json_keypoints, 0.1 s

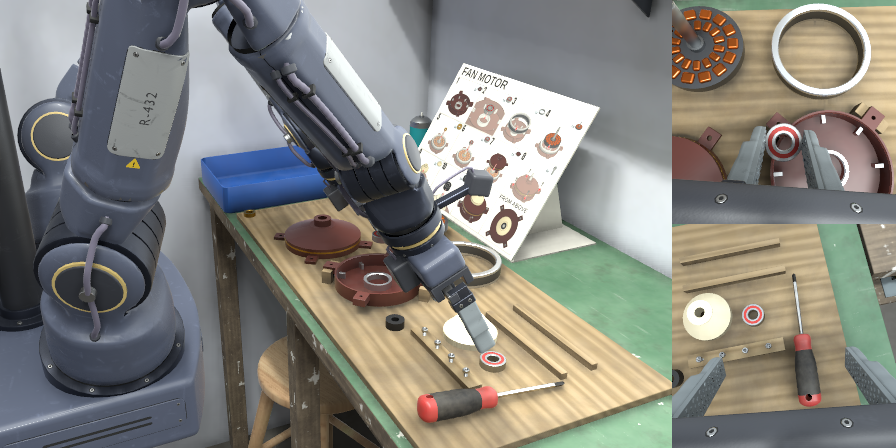R 438 -290 135, 46 -7 -88, -13 -99 0, 110. L 522 56 89, 51 -9 -86, -17 -99 0, 33. Base. Camera 9 -875 568, 38 83 -41, 91 -42 0
{"right": {"points": [382.4, -282.0, 241.0, 446.9, -225.4, 134.9, 429.4, -354.3, 135.2]}, "left": {"points": [460.9, 66.3, 191.3, 517.7, 30.2, 88.6, 526.7, 82.1, 88.8]}, "base": [0.0, 0.0, 0.000]}

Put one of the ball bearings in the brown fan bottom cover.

{"right": {"points": [382.4, -282.1, 241.0, 446.9, -225.5, 134.8, 429.4, -354.3, 135.1]}, "left": {"points": [434.1, 29.7, 187.7, 489.2, -5.7, 84.9, 499.6, 36.4, 85.1]}, "base": [0.1, 0.0, 0.000]}
